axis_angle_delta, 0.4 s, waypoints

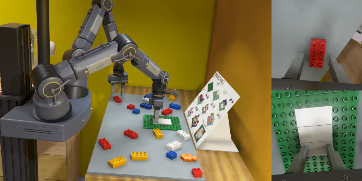R 497 160 37, 0 0 -100, 7 -100 0, 39. L 255 427 55, 0 0 -100, -88 -48 0, 48. Base. Camera 475 -1299 666, -6 95 -32, 99 9 7

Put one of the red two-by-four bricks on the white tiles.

right position: 0.0 0.0 0.5; rotation: -0.87 -0.50 -0.05 0.1; gripper: 3.9
left position: 0.2 -0.2 -2.1; rotation: -0.61 0.77 -0.18 0.2; gripper: 1.8
base: 0.0 0.0 0.0
